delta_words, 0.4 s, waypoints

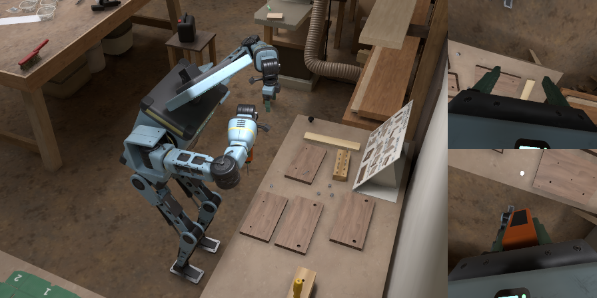R 36 1308 1402, 1 100 0, 9 0 -100, 42. L 160 1276 1690, 5 100 2, 35 -4 94, 87. Base. Camera 2312, -3 68 73, 100 5 0

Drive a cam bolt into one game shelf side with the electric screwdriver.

R up 1 near 1 close 10 L right 60 down 78 near 97 tipaway 6 ccw 23 tipright 16 close 64 B500500500
